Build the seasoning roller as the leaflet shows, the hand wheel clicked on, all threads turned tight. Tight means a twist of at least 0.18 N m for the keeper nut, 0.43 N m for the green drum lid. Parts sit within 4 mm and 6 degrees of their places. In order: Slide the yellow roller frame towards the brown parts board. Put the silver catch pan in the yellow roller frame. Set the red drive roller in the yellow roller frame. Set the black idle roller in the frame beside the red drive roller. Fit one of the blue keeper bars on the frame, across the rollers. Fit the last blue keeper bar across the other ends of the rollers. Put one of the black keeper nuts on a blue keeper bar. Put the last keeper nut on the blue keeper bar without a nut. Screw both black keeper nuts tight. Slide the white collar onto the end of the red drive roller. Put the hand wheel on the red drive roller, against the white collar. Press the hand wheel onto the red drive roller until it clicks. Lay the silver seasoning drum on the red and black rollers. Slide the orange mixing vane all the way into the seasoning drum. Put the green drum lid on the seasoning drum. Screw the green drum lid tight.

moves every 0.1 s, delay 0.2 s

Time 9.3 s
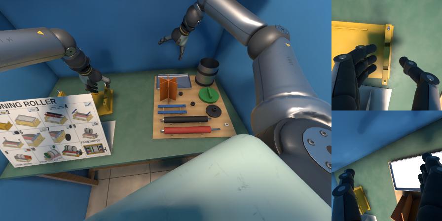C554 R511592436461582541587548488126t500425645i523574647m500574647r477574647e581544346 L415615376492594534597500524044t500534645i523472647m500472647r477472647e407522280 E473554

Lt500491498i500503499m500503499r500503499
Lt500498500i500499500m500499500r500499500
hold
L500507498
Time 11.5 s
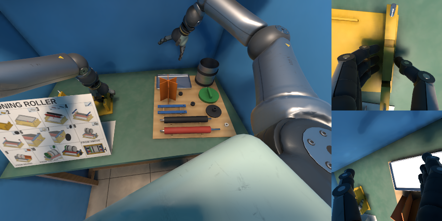C554 R511592436461582541587548488126t500425645i523574647m500574647r477574647e581544346 L415635376491594533597501525026t500524644i523480646m500480646r477480646e407535284 E473554

Lt500496500i500505500m500505500r500505500
Lt500496500i500505500m500505500r500505500
Lt500496500i500505500m500505500r500505500
Lt500501500i500501500m500501500r500501500
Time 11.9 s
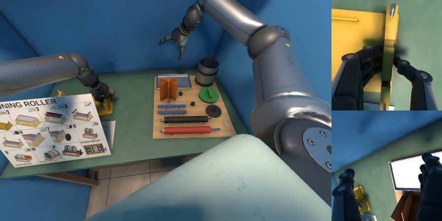C554 R511592436461582541587548488126t500425645i523574647m500574647r477574647e581544346 L415635376491594533597501525016t500519644i523485647m500485647r477485647e407535284 E473554

Lt500486494i500507497m500507497r500507497
Lt500471484i500515493m500515493r500515493
Lt500462475i500522489m500522489r500522489
hold
hold
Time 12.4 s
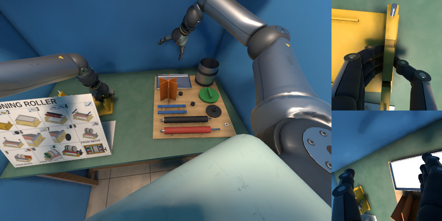C554 R511592436461582541587548488126t500425645i523574647m500574647r477574647e581544346 L415635376491594533597501525011t500516644i523488646m500488646r477488646e407535284 E473554

hold
L499494498501500498500r500522489
L497485497502500494500
L497477498502500492500
L499470499503500492500
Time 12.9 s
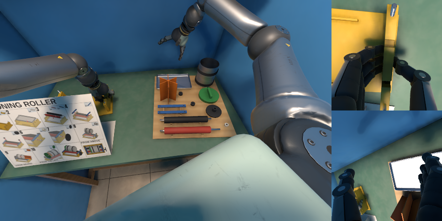C554 R511592436461582541587548488126t500425645i523574647m500574647r477574647e581544346 L415635375492594533597499525010t500515643i523488646m500488646r477488646e406535283 E473554

L509471502503500494500
L526480506503500496500
L541480510
L551480513
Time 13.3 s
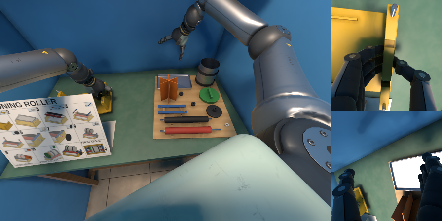C554 R512592436461582541587548488126t500425645i523574647m500574647r477574647e583544346 L416630375500594534596491526010t500514643i523487647m500486647r477486647e403533280 E473554

L553481515t500471480i500527487m500528487
L553486512
L551485513
L550486512
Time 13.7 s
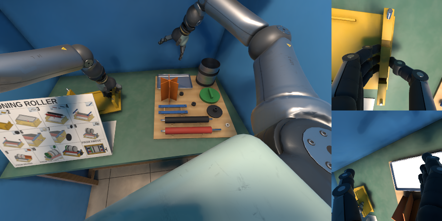C554 R512592435461582541587547488126t500425645i523574647m500574647r477574647e583544345 L431629379500594534596490526010t500509641i523482648m500482649r477481649e411533284 E473554

L548486512
L548486512
L549486512
L549487511
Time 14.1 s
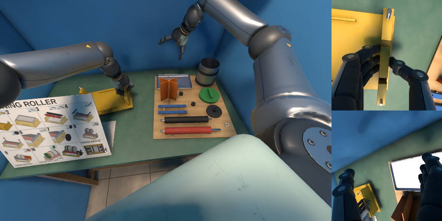C554 R512592435461582541587548488126t500425645i523574647m500574647r477574647e583544345 L448628384500594534596490526010t500509641i523482648m500482649r477481649e423535290 E473554

L546487510
L539487508
L530486506
L523486503
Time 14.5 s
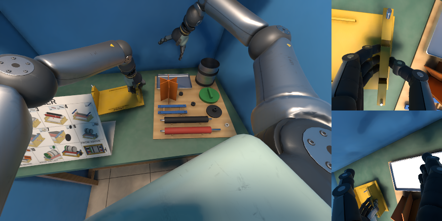C554 R512592435461582541587548488126t500425645i523574647m500574647r477574647e583544345 L463628388501594534596490526010t500509641i523482648m500482649r477481649e437537294 E473554

L514487499502502499500
L507488494501504499500
L505488486501507499500
L506488475502510499500
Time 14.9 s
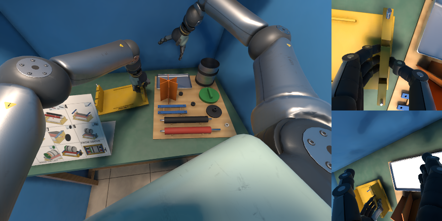C554 R512592435461582541587548488126t500425645i523574647m500574647r477574647e582544345 L468628390501594535596490525010t500509641i523482648m500482649r477481649e443539295 E473554

L506488465502514499500
L503488460501516499500
L500489462500515499500t500469478
L498491468500513499500
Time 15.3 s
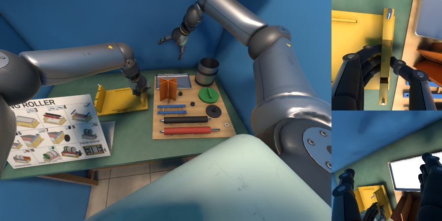C554 R511592435461582541587548488126t500425645i523574647m500574647r477574647e582544345 L470628381506594535599489512010t500511642i523484648m500484648r477483648e431534292 E473554

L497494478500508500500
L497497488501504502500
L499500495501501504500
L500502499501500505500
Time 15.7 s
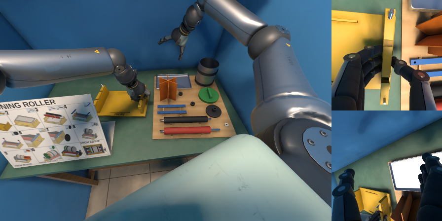C554 R511592435461582541587548488126t500425645i523574647m500574647r477574647e581544346 L471628368512594533599489493010t500513643i523486647m500486647r477486647e420530288 E473554

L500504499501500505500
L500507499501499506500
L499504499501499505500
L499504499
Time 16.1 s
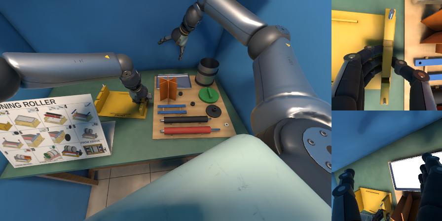C554 R511592436461582541587548488126t500425645i523574647m500574647r477574647e581544346 L472632368505594533600497492010t500513643i523486647m500486647r477486647e424531290 E473554

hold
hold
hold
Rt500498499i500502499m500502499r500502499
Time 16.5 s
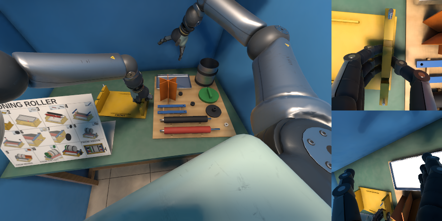C554 R511592436461582541587548488126t500425645i523574647m500574647r477574647e581544347 L472633369502594534600500493009t500513643i523486647m500486647r477486647e427531292 E473554

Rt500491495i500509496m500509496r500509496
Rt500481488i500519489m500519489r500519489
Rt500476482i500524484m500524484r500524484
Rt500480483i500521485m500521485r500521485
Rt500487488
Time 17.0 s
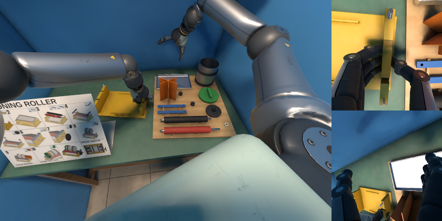C554 R511592436461582541587548488126t500421643i523579645m500579645r477579645e581544347 L472633369502594534600500493009t500513643i523486647m500486647r477486647e427531292 E473554

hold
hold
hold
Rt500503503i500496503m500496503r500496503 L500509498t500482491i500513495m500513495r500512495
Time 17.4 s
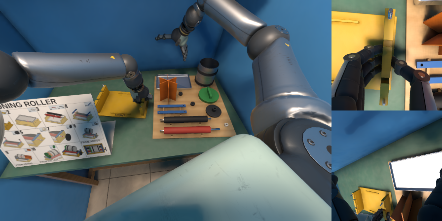C554 R511592436461582541587548488126t500399626i523602629m500602629r477602629e581544347 L472633369502594534600500493009t500513643i523486647m500486647r477486647e427531292 E473554

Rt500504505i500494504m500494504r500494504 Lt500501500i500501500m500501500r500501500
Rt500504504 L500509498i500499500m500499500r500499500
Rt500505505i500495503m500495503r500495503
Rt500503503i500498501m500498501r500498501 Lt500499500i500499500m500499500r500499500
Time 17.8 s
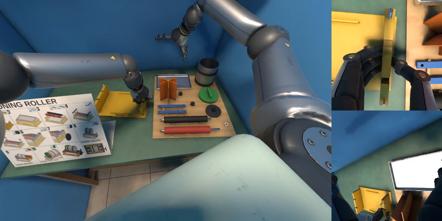C554 R511592436461582541587548488126t500400628i523598632m500598632r477598632e581544347 L472633370502594535600501493012t500515643i523485647m500485647r477486647e428531293 E473554

Rt500510507i500496503m500496503r500496503 Lt500501500m500499500r500499500
Rt500503502i500499500m500499500r500499500 Lt500505500i500495500m500495500r500495500
Rt500505503i500499500m500499500r500499500 Lt500512501i500490499m500489499r500490499
Rt500514508i500495503m500495503r500495503 Lt500514501i500488499m500489499r500489499
